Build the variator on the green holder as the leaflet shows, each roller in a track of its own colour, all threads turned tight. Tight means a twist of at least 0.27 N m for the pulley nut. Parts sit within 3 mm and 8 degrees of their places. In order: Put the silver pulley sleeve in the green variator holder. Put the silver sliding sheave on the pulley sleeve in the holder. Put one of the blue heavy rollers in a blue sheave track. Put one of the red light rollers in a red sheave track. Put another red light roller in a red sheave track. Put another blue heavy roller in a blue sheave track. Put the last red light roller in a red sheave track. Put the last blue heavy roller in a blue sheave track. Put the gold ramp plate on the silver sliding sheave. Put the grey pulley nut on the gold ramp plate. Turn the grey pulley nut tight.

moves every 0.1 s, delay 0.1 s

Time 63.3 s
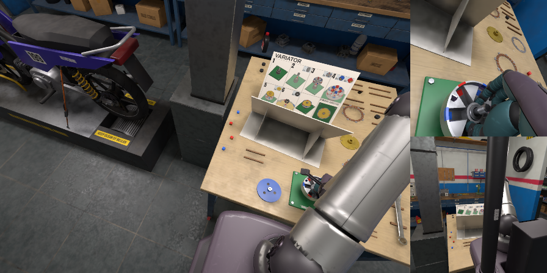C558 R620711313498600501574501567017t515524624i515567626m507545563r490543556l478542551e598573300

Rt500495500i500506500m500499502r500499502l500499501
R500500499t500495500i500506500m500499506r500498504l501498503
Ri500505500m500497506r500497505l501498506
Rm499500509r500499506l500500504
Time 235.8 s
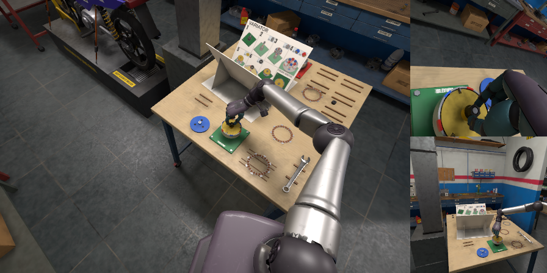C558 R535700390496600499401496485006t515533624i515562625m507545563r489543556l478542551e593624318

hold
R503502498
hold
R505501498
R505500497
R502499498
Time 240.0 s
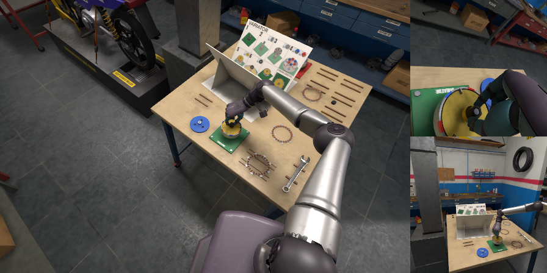C558 R535701390497600500401497486006t515532624i515561625m507545563r489543556l478542551e593624318

R500502498498541499500
R500502498498555500500
R500502497498563500500
R499502496498566500500
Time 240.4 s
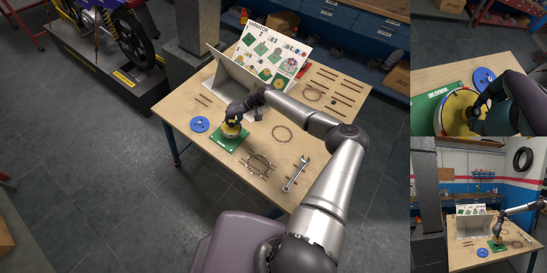C558 R535701390498600499402498520006t515532624i516561625m507545563r489543556l478542551e600619314

R499502496499562501500
R499501496499554501500t502509498i501493498
R500500497500538501500t501503499i500497499
R501499498t502499500i500501500
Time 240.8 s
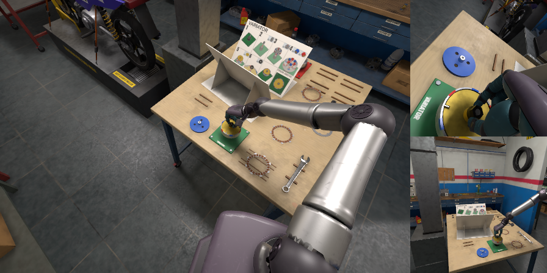C558 R534702390498600498435500576006t513532624i516561625m507545563r489543556l478542551e594594315

R501499499t503497500i500503500
R501499499501504500500
hold
hold
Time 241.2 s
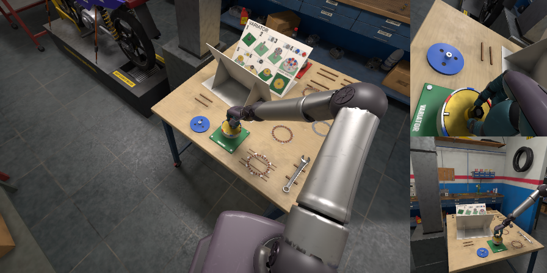C558 R535702389497600499450500587011t515529624i515564625m507545563r489543556l478542551e584585317

hold
R501499499i500499500
R508497503500500499500
R516494508501500497500
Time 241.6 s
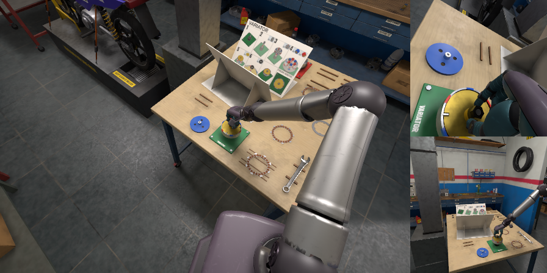C558 R535702389497600499451499587011t515529624i515564625m507545563r489543556l478542551e583584317

R516494508t500499500m500500502r500499501l500499501
R511495506r500499502
R505497502500500499500i500501500r501497503l501499504
Rm500497505r500499506l501499503
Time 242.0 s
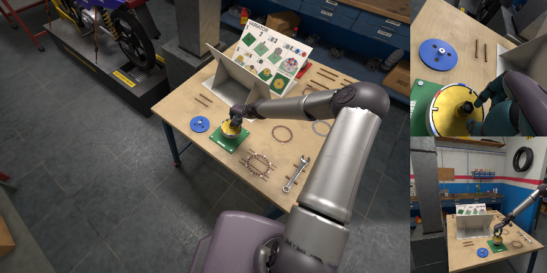C558 R539701391499600500451500587011t515528624i515564625m507545564r490542557l478541551e584584316

Rm499498505r500499505l501499505
Ri500501500m499500503
R499499499m500500502r500500502l500499504
R493499500m500500502r500500502l500500502
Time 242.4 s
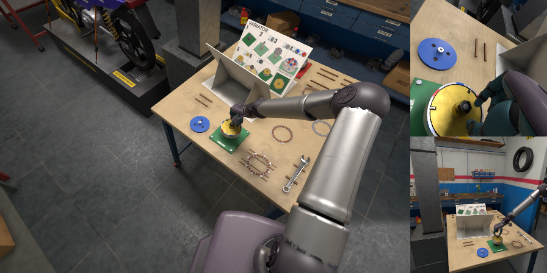C558 R539700392500600500451500587012t515528624i516565625m506543569r490540563l479539557e584584316

R485500501m500499503r500500502
R478500496m500500502r500500502l501500501
R475500488m500500502
R483499480t502502500m500501502e478483505
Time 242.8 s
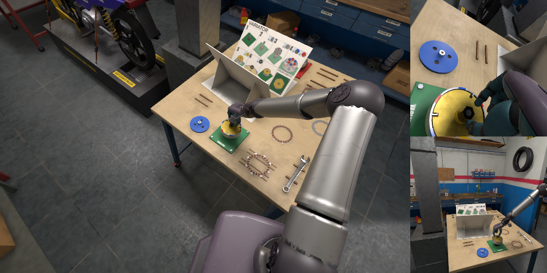C558 R536700392500600500451500587013t514526624i516566625m506542572r490540565l478539559e581583318

R494499478t503505499
R511498486t502506499m500501501
R524500495t500502500
R525500508t500500501
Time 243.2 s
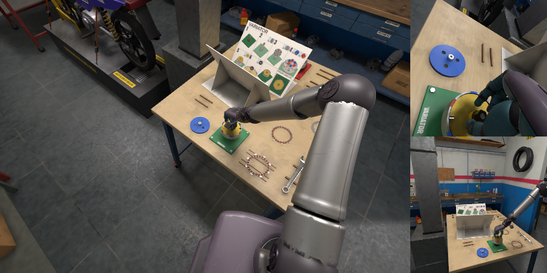C558 R533702387500600500451500587011t515528624i516566625m506543574r490540566l479539560e576580318

R521500517i499498500
R506500517t500499500
R490499513i500496500
R478498501i500499500
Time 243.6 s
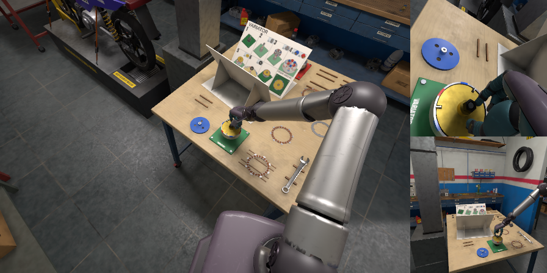C558 R539703391500600499451500587012t515528625i515566625m507543574r490540566l479539560e583585317

R475499489
R483499481
R494499478t505505500
R511499486
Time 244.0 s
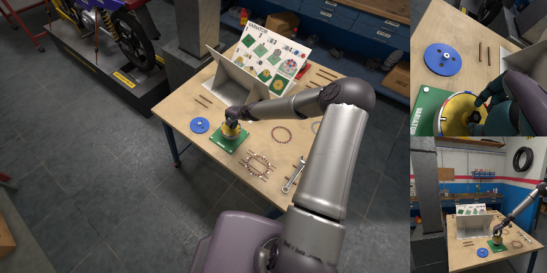C558 R532703390500600500450500587015t513525625i515565626m507543574r490540566l479539560e576582319

R523499496t501502500
R525500508t499500500
R521500517
R507500518
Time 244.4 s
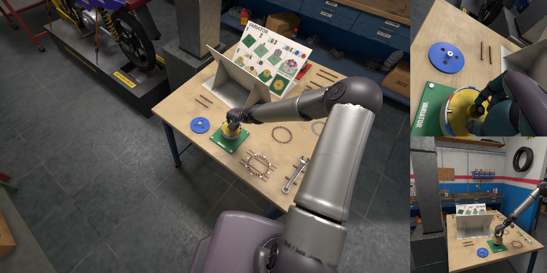C558 R536703388500600500450500587013t516529625i515570626m507543574r490540566l479539560e581582317

R490499513i500496499
R478499501i500499500
R475499489
R483499481
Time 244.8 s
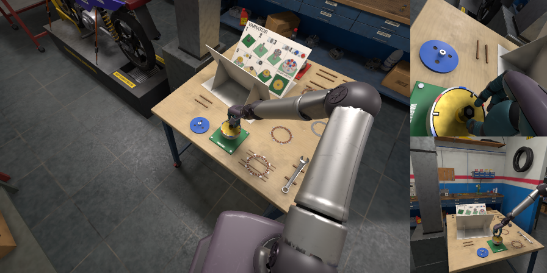C558 R536703392500600499451500587012t514528625i515565625m507543574r490540566l479539560e580585318

R494499478t506503500
R511499486t505504499
R523499496t502501500
R525499508t499500500
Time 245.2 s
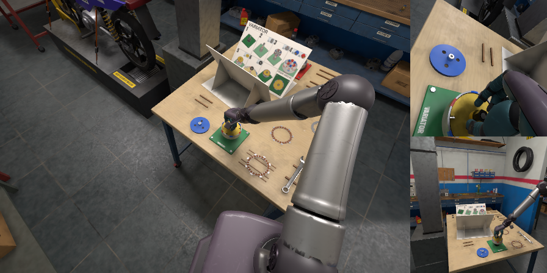C558 R533703387500600500451500587011t516528625i515565626m507543574r490540566l479539560e576581318

R521500517
R508500518
R490500513i500496499
R478499501i500499500
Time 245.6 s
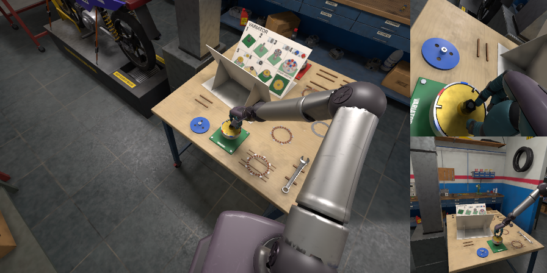C558 R539703391500600500451500587012t515528625i515566626m507543574r490540566l479539560e583585317

R474499489
R483499481
R494499478t506503500
R511499485t505505499
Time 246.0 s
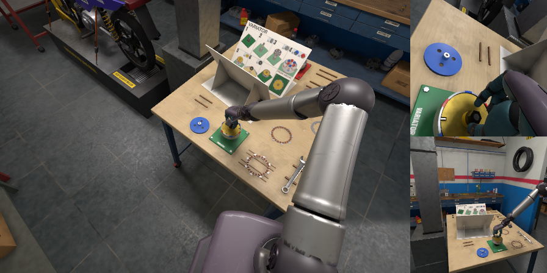C558 R532703390500600499451500587015t512524625i515565626m507543574r490540566l479539560e576583319

R523499496t502502500
R525499508t499500500
R521500517
R508500518i499495499
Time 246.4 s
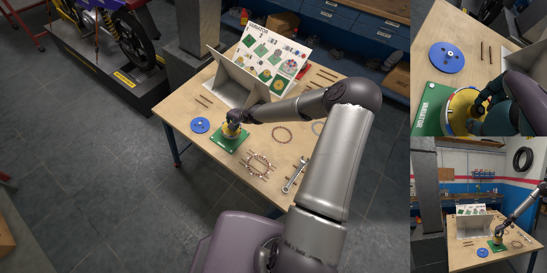C558 R536703388500600500450500587013t516529625i515569627m507543574r490540566l479539560e581582317

R491499513i500496499
R478499501i500499500
R474499489
R483499481i500501500
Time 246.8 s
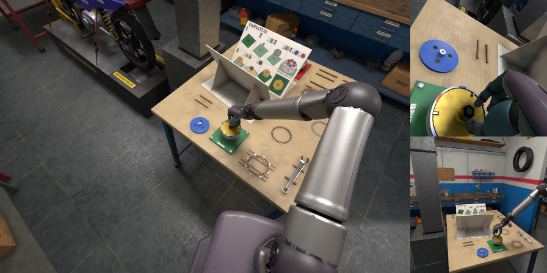C558 R536703392500600499451500587012t514528625i515565626m507543574r490540566l479539560e581585318

R494499478t505503500
R511499486t505505499
R523499496t502502500
R525499508t499500500
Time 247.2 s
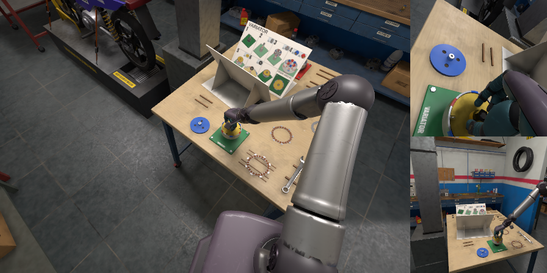C558 R533703387500600500451500587012t515528625i515565626m507543574r490540566l479539560e576581318

R521500517t499499500
R507500517i499495499
R490500512i500496499
R478499501i500499500
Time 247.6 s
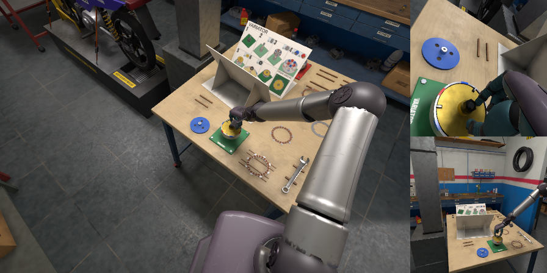C558 R539703391500600500451500587012t515528624i515566626m507543574r490540566l479539560e583585317

R475499489
R483498481t501501500
R494499478t504504500
R511499486t503505500
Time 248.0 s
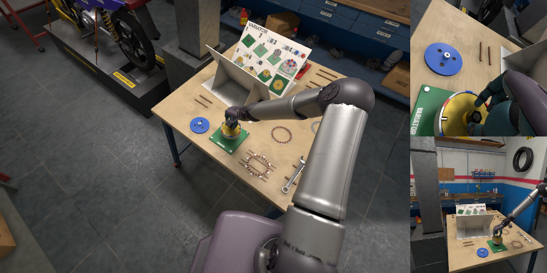C558 R532703390500600499451500587015t513525625i515566626m507543574r490540566l479539560e576583319

R524499496t501501500
R526499508
R522500517
R515500516i500495499
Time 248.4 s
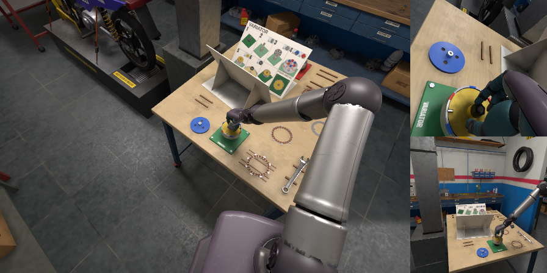C558 R536703387500600500450500587013t516528625i515570626m507543574r490540566l479539560e581582317

Rt499500500i500495499
Ri500499500
hold
Ri500501500
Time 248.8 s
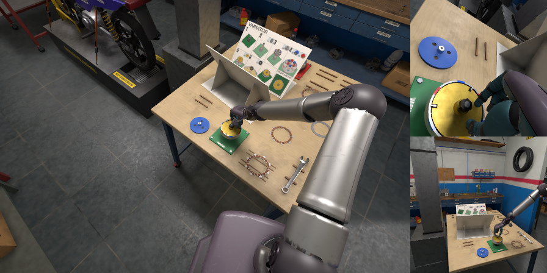C558 R540703391500600500451500587011t515528625i515565626m507543574r490540566l479539560e584586317

R501499499
R500499499
R493499501
R483499502
R476499496
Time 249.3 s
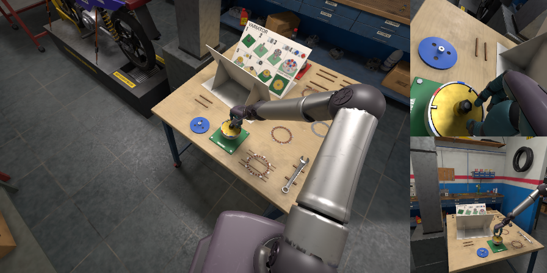C558 R539703392500600500451500587012t515528625i515566626m507543574r490540566l479539560e584586317

R474499488
R483499480
R494499478t506503500
R511499486t505505499
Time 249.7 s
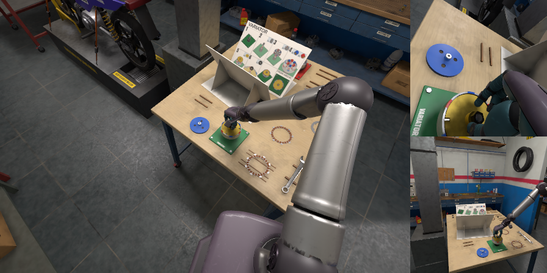C558 R532703389500600500451500587014t513526625i515566626m507543574r490540566l479539560e576583319

R524499496t502502500
R526499508t499500500
R521500517t499499500
R507500517i499495499
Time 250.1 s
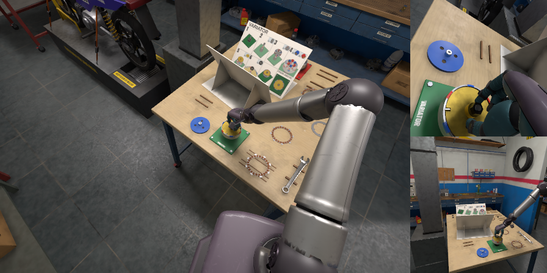C558 R537703388500600500451500587013t515529625i515570626m507543574r490540566l479539560e581582317

R490500513i500496499
R478499501i500499500
R475499489
R483499481
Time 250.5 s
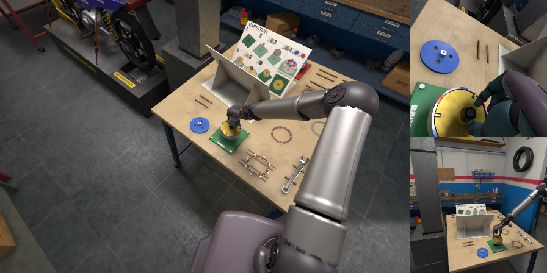C558 R535704392500600500451500587013t512526625i515566625m507543574r490540566l479539560e581585318

R494499478
R511499486t504504500
R523499496t501502500
R525499508t500501500
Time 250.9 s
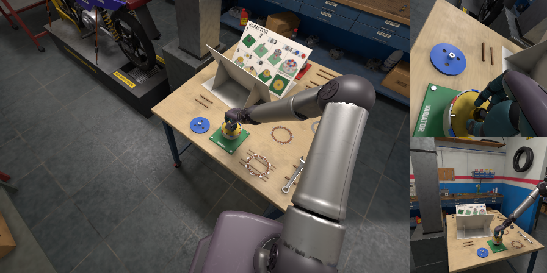C558 R534703387500600500451500587012t516528625i515566626m507543574r490540566l479539560e576581319

R521500517t499500500
R508500518i499495499
R491500513i500496499
R478499501i500499500
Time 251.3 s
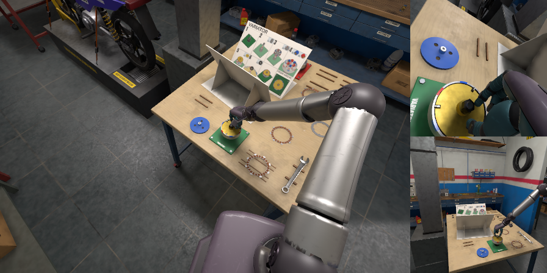C558 R538704391500600500451500587011t515528625i515566626m507543574r490540566l479539560e583585317

R474499489
R483498481
R494499477t505503500
R511499486t505504499
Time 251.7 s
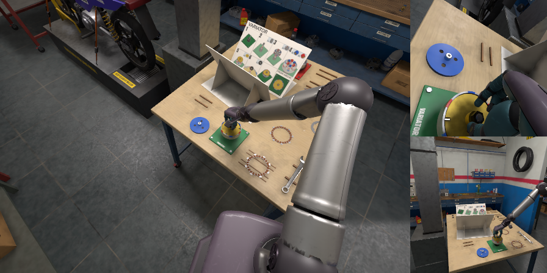C558 R532704389500600500451500587014t513526625i515566626m507543574r490540566l479539560e577583319

R523499496t501501500
R525499508
R521500517
R507500517i500495499
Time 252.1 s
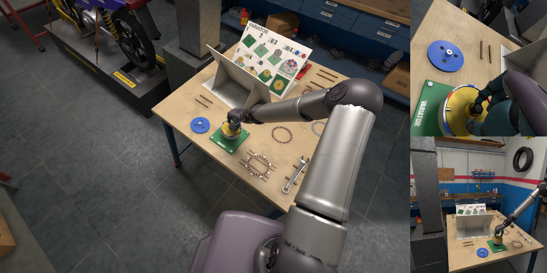C558 R537703388500600500451500587014t515528625i515570626m507543574r490540566l479539560e581582317

R491500513i500496499
R478499501i500499499
R475499489
R483499481i500501500
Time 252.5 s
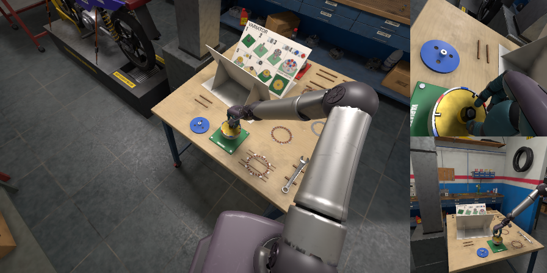C558 R535704392500600500451500587013t512526625i515565625m507543574r490540566l479539560e581586318

R494499478
R511499486t504504499
R523499496t501501499
R525499508
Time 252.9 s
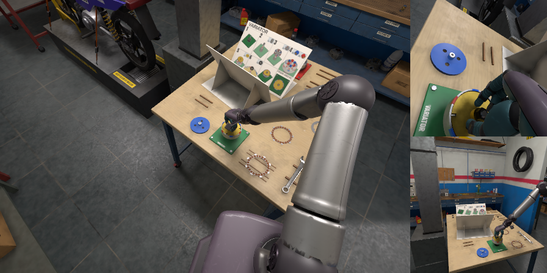C558 R534704387500600500451500587011t516528624i515566625m507543574r490540566l479539560e576581319

R521500517e528520496
R508500518t499500500i499495499e513517501
R491500513i499495499e495510506
R478499501i500498500
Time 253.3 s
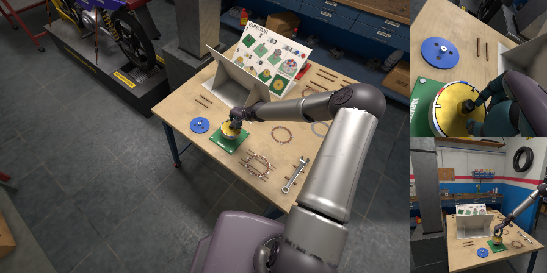C558 R538704391500600500451500587012t515528624i515566625m507543574r490540566l479539560e584586317

R474499489i500500501
R483498481i500501500
R494499478t505503500
R511499486t504504500
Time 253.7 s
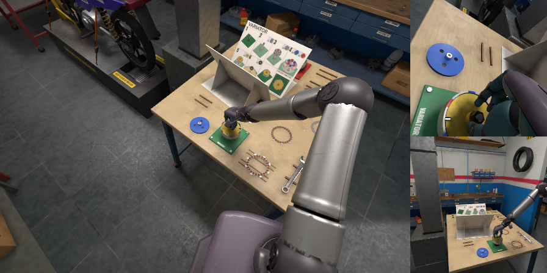C558 R532703389500600500451500587013t513526624i515565625m507543574r490540566l479539560e577583319

R523499496t501501500
R525500508
R521500517
R508500518i500495499
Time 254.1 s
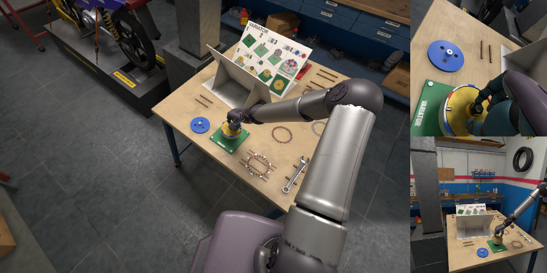C558 R537703388500600500451500587013t516528624i515570626m507543574r490540566l479539560e581583317

R491499513i500495500
R478499501i500498500
R474499489i499500500
R483499481i500501500
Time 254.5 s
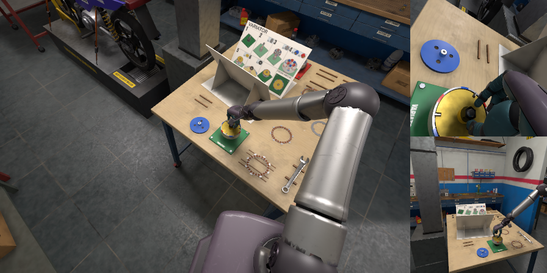C558 R535704392500600500451500587013t512526624i515565625m507543574r490540566l479539560e581586318

R494499478
R511499486t504504500
R523499496t501501500
R525499508
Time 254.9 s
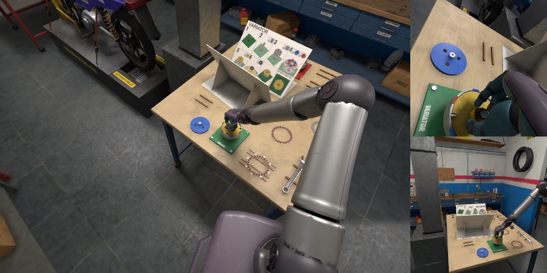C558 R534704387500600500451500587012t516528625i515566625m507543574r490540566l479539560e576581319

R522500517t499500500
R516500516i499495499
Ri500495499
Ri500498500
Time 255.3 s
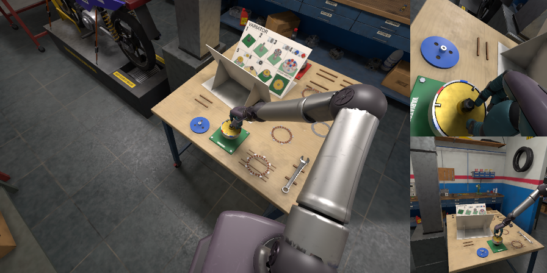C558 R539704391500600499451500587012t515528625i515566625m507543574r490540566l479539560e584586317

Ri500500501
Ri500501500
hold
R500499499
R493499501
R484499502
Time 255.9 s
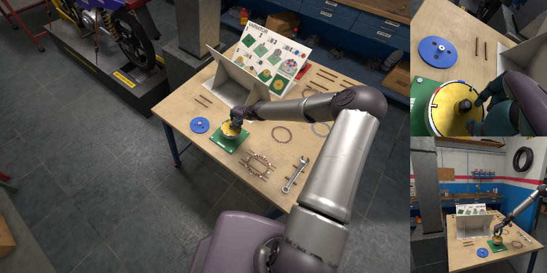C558 R540704392500600500451500587011t515528625i515565625m507543574r490540566l479539560e585587317

R476499496
R474499487
R483499480
R494499477t505503500
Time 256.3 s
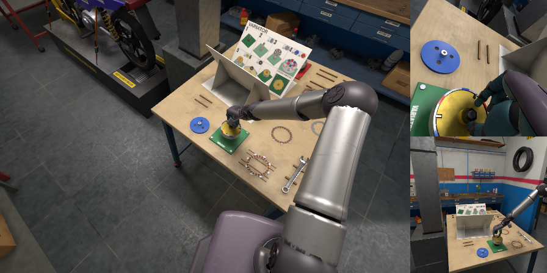C558 R534704391500600500451500587014t510526625i515565625m507543574r490540566l479539560e579585319

R510499486t505504499
R523499496t502501500
R525500508t499500500
R521500516t499500500
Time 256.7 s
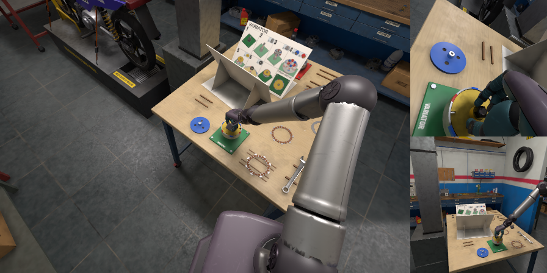C558 R535704387500600500451500587012t516529624i515567626m507543574r490540566l479539560e578581318

R515500515t499500500i499494499
R507499510i500495499
Ri500499500
hold
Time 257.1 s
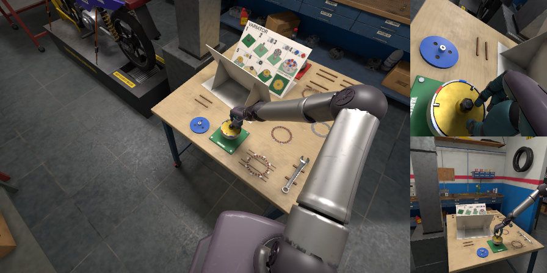C558 R539704391500600500451500587011t515528624i515565625m507543574r490540566l479539560e585587317

hold
hold
R499500498500497500500t500498500i500502500
R498500497500493500500e521517495
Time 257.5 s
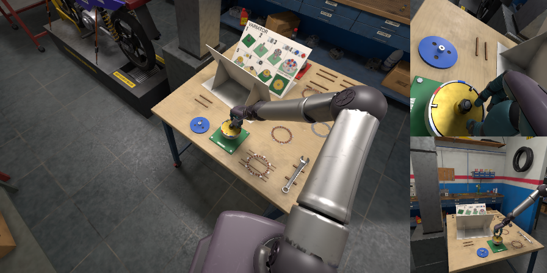C558 R540704392500600500451500587012t515528625i515566625m507543574r490540566l479539560e585587317

R495500495500487500500
R494499495500483500500
R493499494501480500500
R492498494501480500500
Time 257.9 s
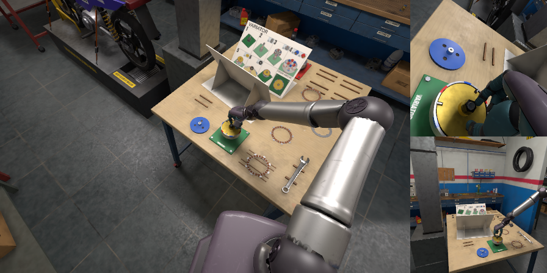C558 R538704391500600499439501580014t515526625i515567625m507543574r490540566l479539560e593593315

R493499495501482501500
R494499496500485501500
hold
hold
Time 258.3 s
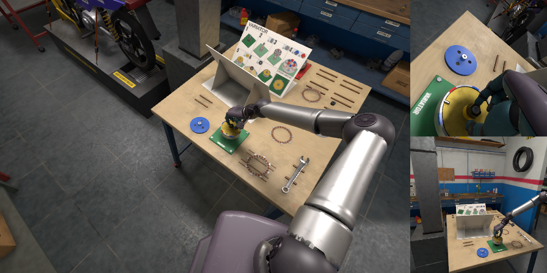C558 R536704389500600500425500567015t515526625i515567625m507543574r490540566l479539560e601605312

R499499498500498500500
Rt500506500i500495500
hold
Rt500506500i500497500
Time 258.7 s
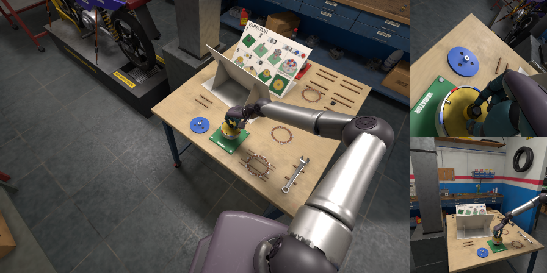C558 R535704389500600500424500565013t515527625i515567626m507543574r490540566l479539560e602607312

Rt500503500i500500499
Rt501507498i501491498m500500499r500500499l500500499
Ri501490498m500500498r500500498l500500498
hold
Rt500506498r500500498
